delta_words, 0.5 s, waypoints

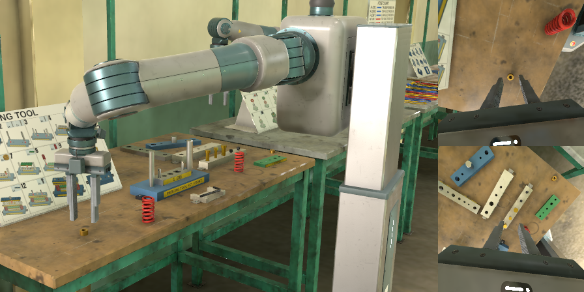R 7 349 2040, 0 100 0, 98 0 -19, 41. L -323 529 1347, 0 100 0, 98 0 -18, 45. Base. Camera 579, 1 24 97, 100 -3 0

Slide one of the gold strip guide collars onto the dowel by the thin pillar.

L left 2 down 34 tipaway 0 B500500500
